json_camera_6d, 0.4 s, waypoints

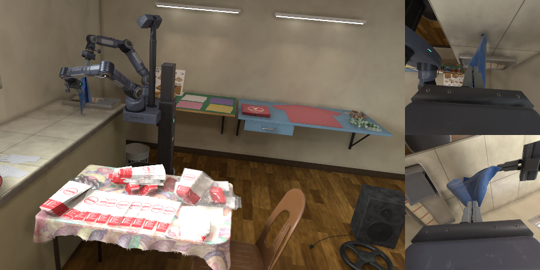R -910 -528 2403, -24 97 10, -26 4 -96, 2. L -918 -327 2286, 5 41 91, -98 -13 12, 2. Base. Camera 823, 8 -93 -36
{"right": {"position": [-0.910, -0.528, 2.403], "rotation": [0.935, 0.254, -0.247, -0.265, 0.037, -0.964], "gripper": 0.002}, "left": {"position": [-0.918, -0.327, 2.286], "rotation": [-0.167, 0.905, -0.392, -0.984, -0.131, 0.117], "gripper": 0.002}, "base": [0.000, 0.000, 0.000]}

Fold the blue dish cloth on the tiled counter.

{"right": {"position": [-0.906, -0.519, 2.414], "rotation": [0.830, 0.218, -0.513, -0.504, -0.100, -0.858], "gripper": 0.000}, "left": {"position": [-0.922, -0.339, 2.267], "rotation": [-0.173, 0.873, -0.457, -0.984, -0.134, 0.116], "gripper": 0.000}, "base": [0.000, 0.000, 0.000]}
